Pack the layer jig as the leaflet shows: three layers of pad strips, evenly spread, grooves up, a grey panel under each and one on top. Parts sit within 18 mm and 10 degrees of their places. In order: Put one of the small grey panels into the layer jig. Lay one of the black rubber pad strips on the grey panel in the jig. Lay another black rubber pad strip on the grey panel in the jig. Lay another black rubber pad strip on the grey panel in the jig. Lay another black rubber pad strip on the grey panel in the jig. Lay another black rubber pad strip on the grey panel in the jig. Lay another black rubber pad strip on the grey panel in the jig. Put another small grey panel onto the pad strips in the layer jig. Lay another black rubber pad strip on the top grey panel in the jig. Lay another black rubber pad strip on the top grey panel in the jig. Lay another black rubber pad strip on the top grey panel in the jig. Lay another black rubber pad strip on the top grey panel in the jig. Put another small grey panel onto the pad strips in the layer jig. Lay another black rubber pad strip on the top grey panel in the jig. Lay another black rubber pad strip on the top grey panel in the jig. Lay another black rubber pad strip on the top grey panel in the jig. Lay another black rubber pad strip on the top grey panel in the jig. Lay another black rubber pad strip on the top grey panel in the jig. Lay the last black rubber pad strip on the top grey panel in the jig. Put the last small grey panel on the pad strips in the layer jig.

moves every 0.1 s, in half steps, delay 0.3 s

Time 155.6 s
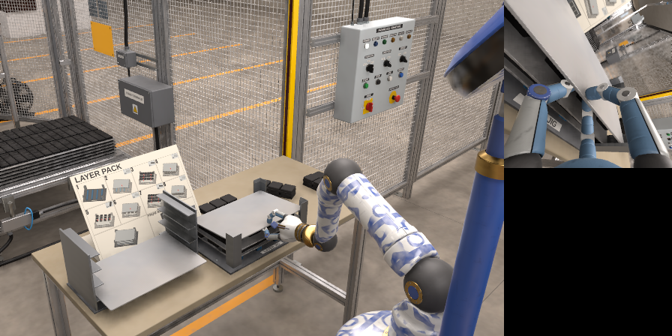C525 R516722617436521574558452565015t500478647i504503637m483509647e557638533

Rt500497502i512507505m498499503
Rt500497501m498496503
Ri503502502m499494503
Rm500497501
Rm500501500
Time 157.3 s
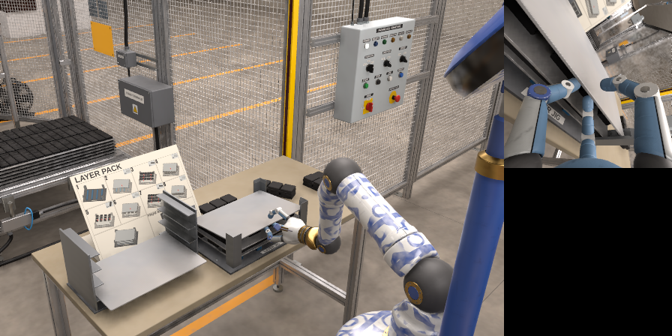C525 R519723615436521574558452565030t500479646i523515641m483510647e557637532

R519504478m501500500
R526494471i500499502
R531484465i500499504
R536468461i499498503
R532456459499500498500i499499503e504448479
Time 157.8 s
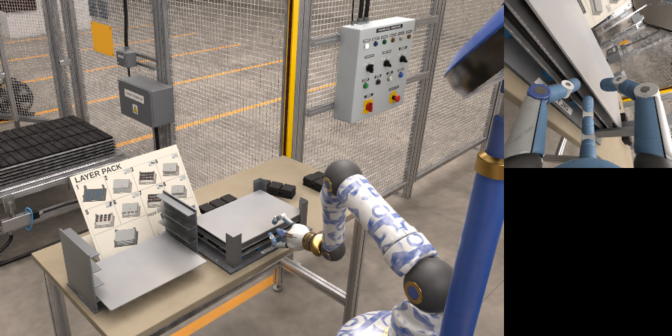C525 R523726611436521574559452565030t500479646i523515641m483510647e558638533

R497462455490504483500
R454472452479508468500
R431472444471512461500
R426472438466514458500
R424472434462514459500
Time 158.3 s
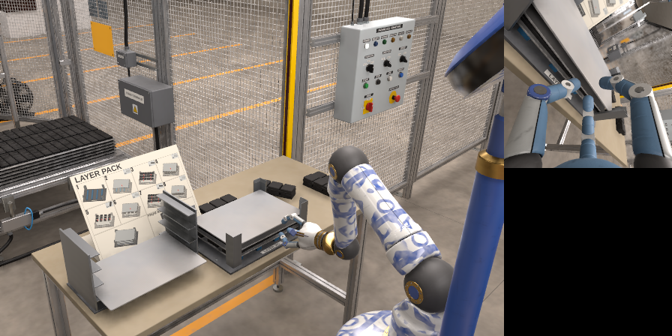C525 R529719600438527574557451566029t500479646i523514646m484510647e558626527

R422470436459512461500
R422470438454510465500
R422472438452506466500
R423472440451502467500
R425472443450500470500
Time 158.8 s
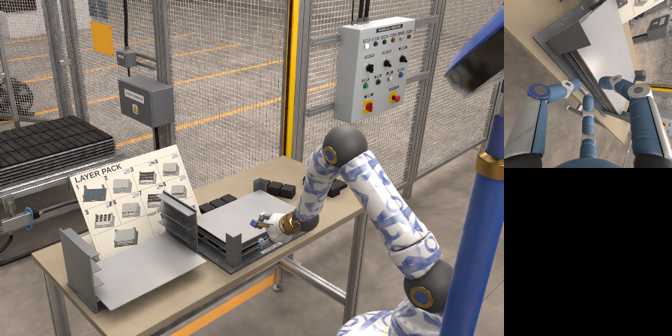C525 R510713583463567564547454575028t500479646i523513646m484510647e550604500

R435476449451496474500e483534535
R441480454455494476500e478546544
R451484464461492481500
R461488471469492485500
R473492480477494489500
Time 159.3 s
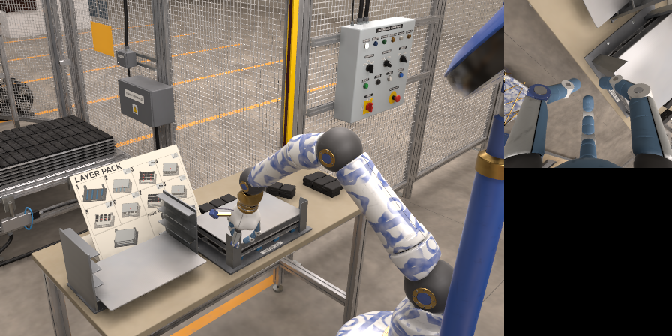C525 R491707566487595527538479590028t500479646i523513646m484510647e546605498

R482494486484496492500
R490496493490498497500
hold
hold
hold
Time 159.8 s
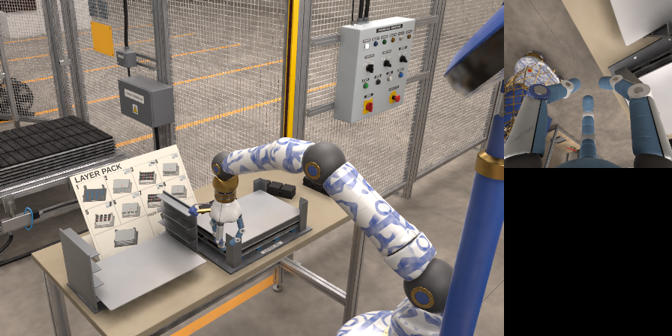C525 R482704558500600502531498595028t500479646i523513646m484510647e540616505

hold
B503497500
B508494500
B512490500
B516487500
B520484500
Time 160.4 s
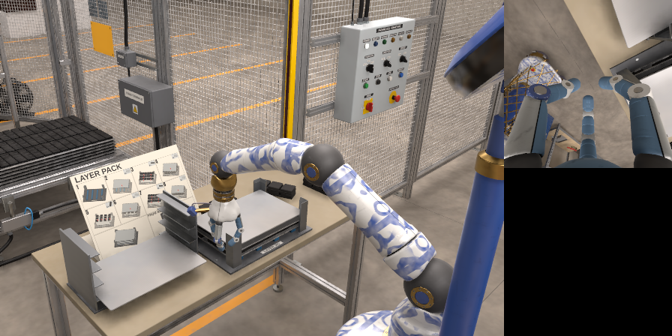C525 R481703558500600500530500595028t500479646i523513646m484510647e540617507

B523482499
B527479500
R502500499 B530476500
B533473500
R501500502 B535472499
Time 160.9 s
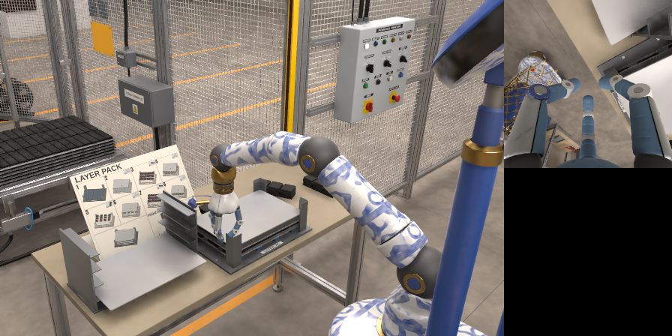C525 R481704571500600500530500595028t500479646i523513646m484510647e539617519

B537470500
B540468500
B542467500
B542466499
B543465499
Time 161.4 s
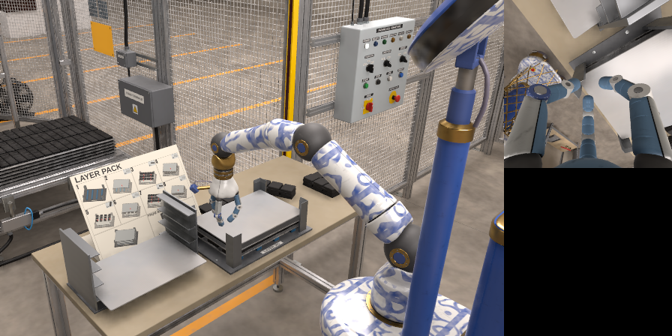C525 R479704594500600500530500595028t500479646i523513646m484510647e537617542

B543465500
B543465500
B543466500
B543466500
B541467499
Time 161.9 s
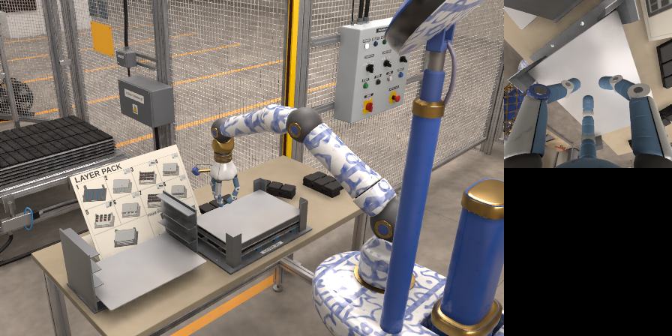C525 R477704624500600500531500595028t500479646i523513646m484510647e535617572

B539469499
B537470500
B535472500
B532474500
B529477500
